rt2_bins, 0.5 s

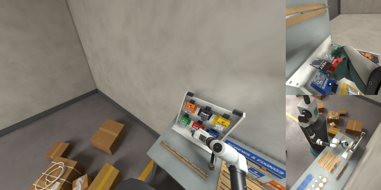R 564 -167 124, 70 -29 -65, 27 95 -13, 58, tips 15 10 124, 24 83 125, 6 84 125, -10 40 67, -22 39 59. Base. Camera 70 34 751, 72 35 -60, 43 -90 0

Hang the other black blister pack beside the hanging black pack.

0 130 132 83 130 108 107 109 128 128 128 128 128 128 128 126 128 128 128 128 128 128 128 128 128 128
